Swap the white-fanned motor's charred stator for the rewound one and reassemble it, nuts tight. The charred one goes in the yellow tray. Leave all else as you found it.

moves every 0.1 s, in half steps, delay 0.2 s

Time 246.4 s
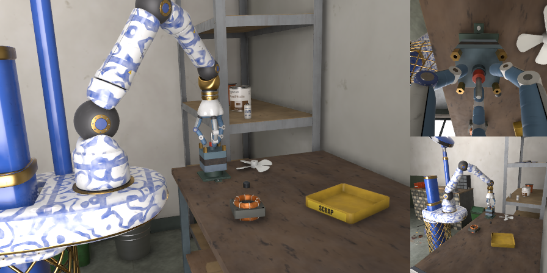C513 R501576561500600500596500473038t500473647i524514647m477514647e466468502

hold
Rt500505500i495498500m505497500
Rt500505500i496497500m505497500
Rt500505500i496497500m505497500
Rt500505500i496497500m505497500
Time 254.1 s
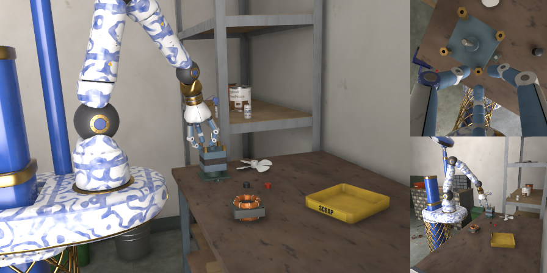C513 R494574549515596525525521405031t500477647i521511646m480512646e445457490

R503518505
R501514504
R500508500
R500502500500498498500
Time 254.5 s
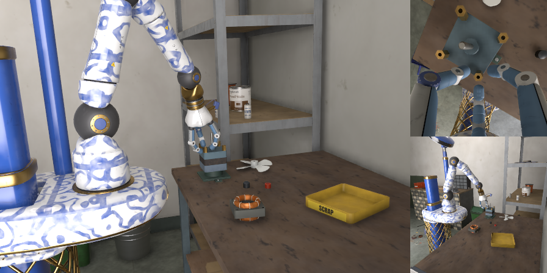C513 R494578550515596525526521406031t500477647i521511646m480512646e449459492

hold
hold
Rt500503500i498499500m502499500
R500500500498498500500t500505500i496498500m504497500
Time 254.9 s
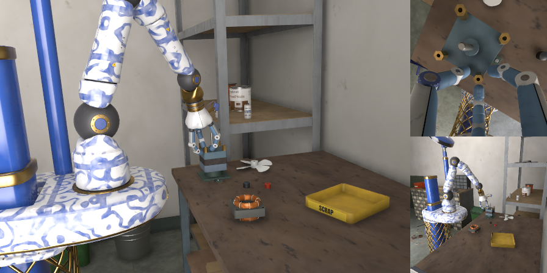C513 R494579550515595525527521406031t500477647i521511646m480512646e449459492

Rt500505500
Rt500505500i496498500m504497500
Rt500505500i496498500m504498500
Rt500505500i496498500m504498500
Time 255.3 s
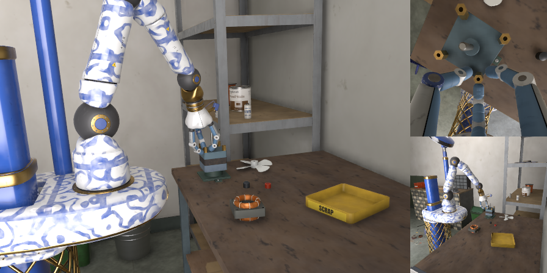C513 R494579550515596525528520406022t500482647i517510646m484509647e449459492

Rt500505500i496498500m504498500
R500500500500492498500t500505500i496498500m504498500
R500500500494452489500t500500499i496498500m504498500
R500500498485410478500t500499500i496498500m501500500
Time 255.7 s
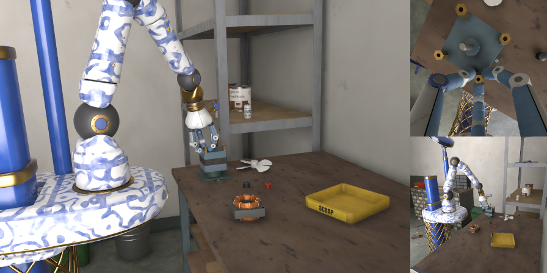C513 R494579550515596525530520407012t500487647i513507646m487507647e449459492

R502500498482388471500t500504498i497498498m504498498e516502484
R502500500482384469500t500512495i490494493m512494493
R500500500482384469500t500518491i483489488m519490488
R500498500482384469500t500518490i482488487m520489486
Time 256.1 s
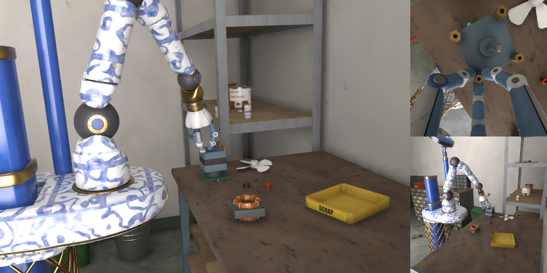C513 R495579550515596525587499450010t500487647i511507646m488506647e452459489

R500498500480384471500t500517491m519489487
R502498500480382471500t500516492i482487487e523506479
R502498500482382469500
R500498500482384469500
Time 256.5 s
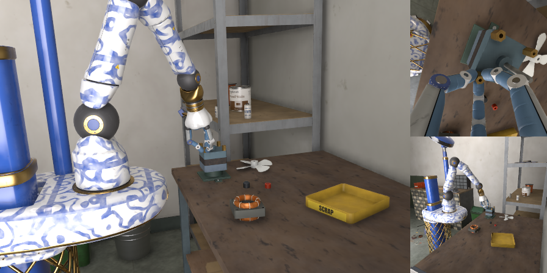C513 R494579550515596524591477534008t500489646i510507646m490506646e455460486

R500500502482384469500
R500500502482384471500
R500500500482384471500e535514471
R500500500480382471500t500515492i483486488m521490487
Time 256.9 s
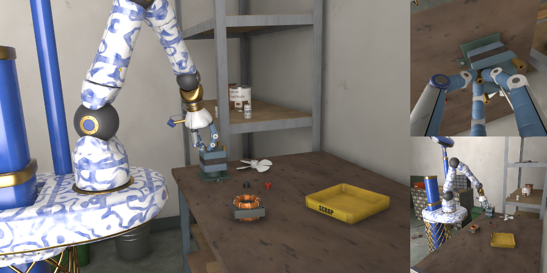C513 R494578550515596525528472592008t500490646i510507646m489506646e460461482

R500500500482382469500
R500500502482384469500
R500500500482384471500i485486489m522490485
R500500500480384471500e546530464
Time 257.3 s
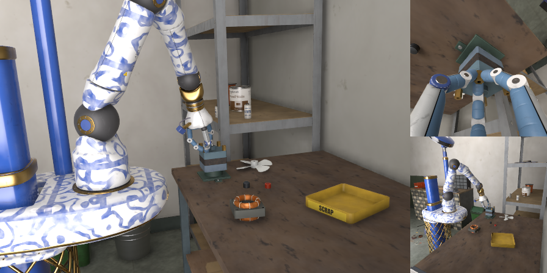C513 R494578550515596525444488582007t500489646i509507645m488505647e467465475

R498500500482384469500i487487490
R498500500482384469500
R500500500482382471500
R500500500482384471500
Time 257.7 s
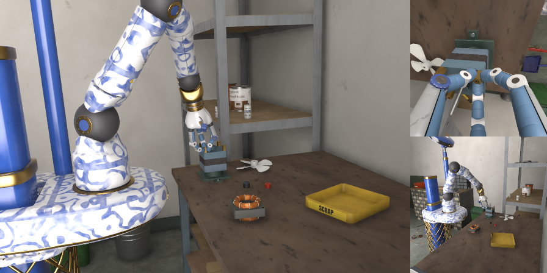C513 R494578550515596525401513511007t500488647i509505644m489505646e476471468

R500500498482384471500t500517490i487489492m521492487
R500500500482390471500
R500500500489430480500
Rt500519489m519492488
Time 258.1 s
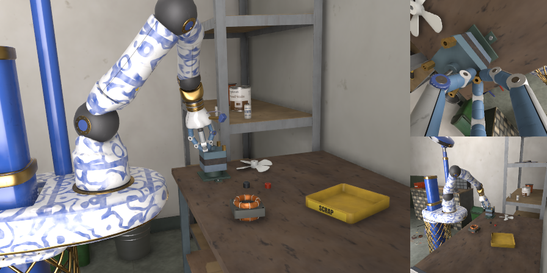C513 R494578550515596525431528433007t500487647i510504645m490504645e484479463

hold
R502500498
Rt500514492i488493493m514494492
Rt500505498i496497498m505498498
R502500498502502500500t500499500i501500500m499500500
Rt500499500i501501500m499501500
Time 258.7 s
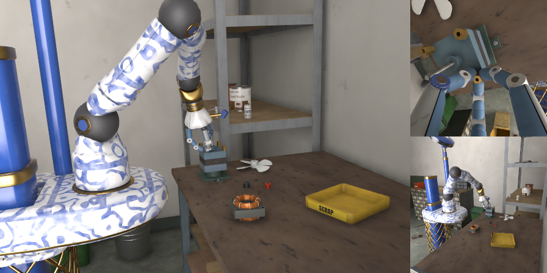C513 R494578550515596525440529426007t500487647i511504645m490505645e485480463

R500500500502510502500t500498500i502501500m499501500e504502499
R500500500506546513500t500498499i502501500m499501499
R500500500515588522500t500494499i505503500m497502500
R500500500518610527500t500496499i504504501m495503500
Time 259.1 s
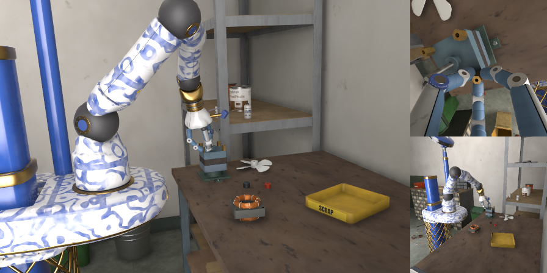C513 R494578550515596525434529430012t500485648i513505645m488506646e485479463

R498498500518614529500i502503501m494503501
R500498500518614529500i501502501m497502501
R500498500518614529500t500501500i500501501m500500501
R500500502518614529500
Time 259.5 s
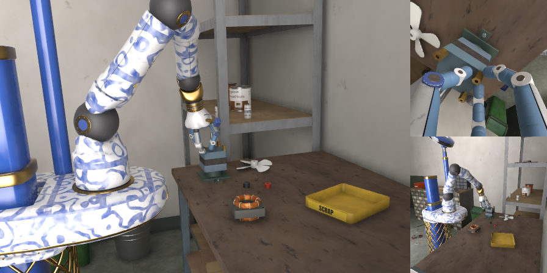C513 R494578550515596525401515501022t500480647i516508646m483509646e476471468

R500500502518614529500i500501500
R500498500518614529500
R500498500520612529500e464480525
R500500500520612529500
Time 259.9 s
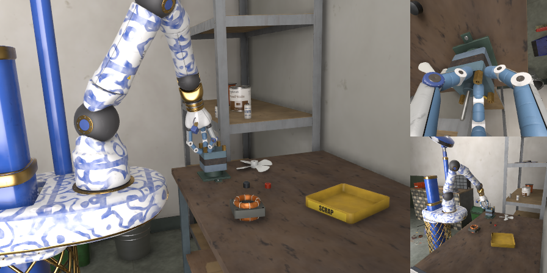C513 R494578550515596525434491575021t500481647i516509647m484509647e467465475

R500500500518614529500
R500498500518614529500
R500498500518612529500
R500500500518612529500
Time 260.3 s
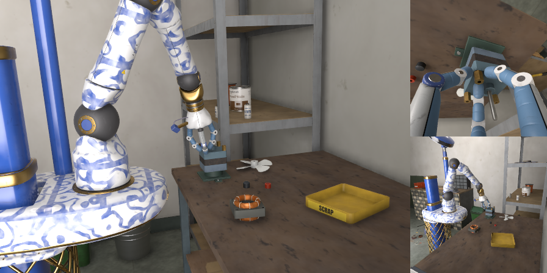C513 R494578550515596525514473595021t500481647i516509646m484509647e460461481

R502500500518612529500
R500500500518614529500
R500498500518614529500
R500498500518612529500
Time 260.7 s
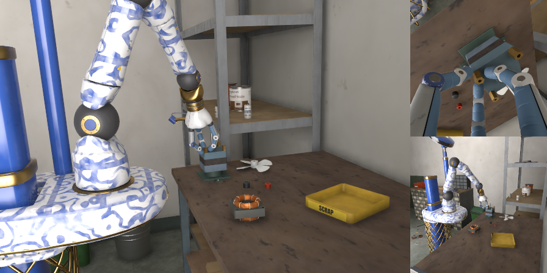C513 R494578550515596525584474549021t500481647i516509646m484509647e455460486

R500500500518612529500
R500500498518614529500e491498509
R500500498518612529500
R500500498518612529500
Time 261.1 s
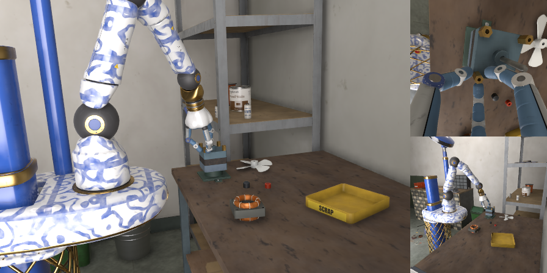C513 R494578550515596525594494467021t500481647i516509646m484509647e452459489

R500500500516606527500
R500498500512568518500
R500498500
R500500500500504500500
